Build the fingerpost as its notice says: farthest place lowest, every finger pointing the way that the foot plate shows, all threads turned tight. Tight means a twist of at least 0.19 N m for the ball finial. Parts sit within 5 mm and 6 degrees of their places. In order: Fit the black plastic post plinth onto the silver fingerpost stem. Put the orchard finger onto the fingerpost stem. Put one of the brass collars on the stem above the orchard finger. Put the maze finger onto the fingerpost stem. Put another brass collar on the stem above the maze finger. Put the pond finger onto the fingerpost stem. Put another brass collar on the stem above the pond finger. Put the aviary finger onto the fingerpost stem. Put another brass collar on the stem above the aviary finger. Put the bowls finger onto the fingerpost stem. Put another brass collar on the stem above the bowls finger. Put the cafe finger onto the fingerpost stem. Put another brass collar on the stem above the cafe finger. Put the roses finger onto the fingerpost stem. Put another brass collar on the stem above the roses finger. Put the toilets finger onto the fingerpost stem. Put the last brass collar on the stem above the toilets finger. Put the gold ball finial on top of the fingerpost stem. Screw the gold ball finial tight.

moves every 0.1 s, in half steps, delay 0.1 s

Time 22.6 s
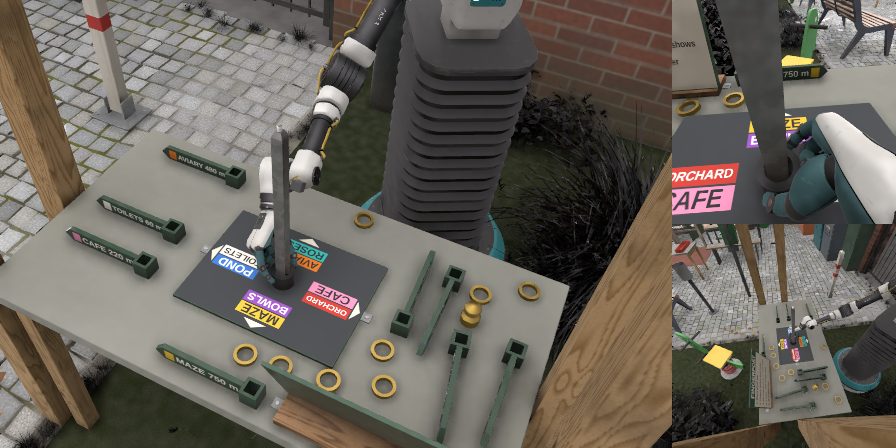C547 R480788480543578455427501431037t514511624i515580625m507545563r490543556l478542551e513731590

R485442535500504500500t500494500i500507500r500498506l500499503
R490438551503508499500t501499500m500500506r500499504l501498504
R506452559504514500500m500500506l501498503
R523468561506518501500r500501504
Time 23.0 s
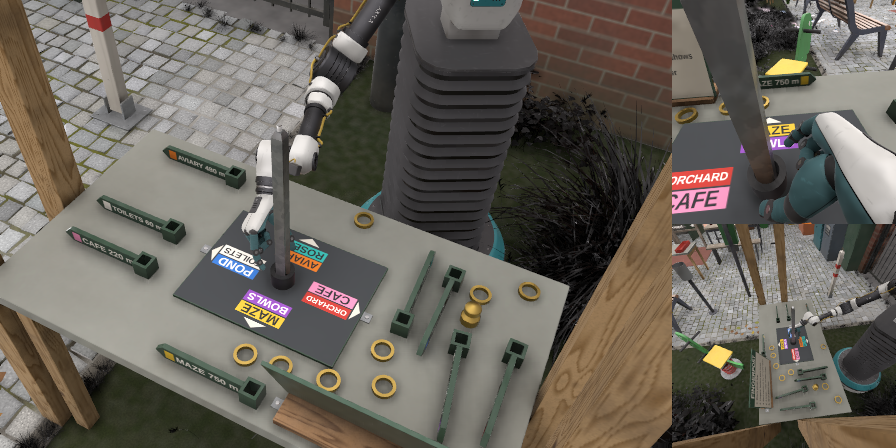C547 R477777488541579455425502434048t515504625i515590626m507544570r490540561l478539556e505733604

R544480560509524500500l500500502
R558478563510528503500r500500502
R573476568509528504500r500500502l500500501
R585476571506528505500l501500501
